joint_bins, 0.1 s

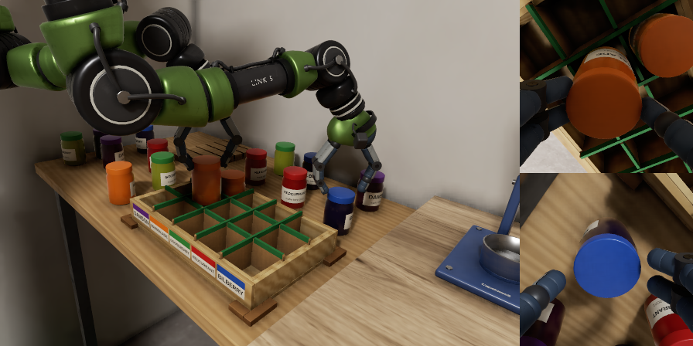R joints 14 8 92 -20 -66 -149, 557 -374 104, 0 0 -100, -74 67 0, 62, tips 0 -40 146, 12 39 146, -12 39 147. L joints -57 8 99 -15 -71 -157, 369 -181 143, -1 1 -100, 82 -57 -1, 46, tips 0 31 144, 12 -32 146, -12 -32 146. Torso joints 785. Base. Camera -22 -689 380, 67 63 -38, 70 -71 5

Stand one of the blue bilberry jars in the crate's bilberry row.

128 128 126 128 130 129 126 128 128 128 128 128 128 128 128 128 128 128 123 128 134 129 64 128 128 128 128 128 128 128 128 128 128 128 128 128
